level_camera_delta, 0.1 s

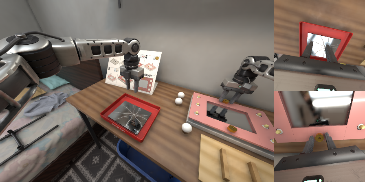R 502 340 386, 0 100 0, -92 0 38, 38. L -26 277 411, 0 100 -1, 83 0 -55, 42. Base. Head 6 36. Camera 1178, 0 58 81, 100 0 0

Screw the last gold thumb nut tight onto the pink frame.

R500500501500500500500 L500500500 B500500500
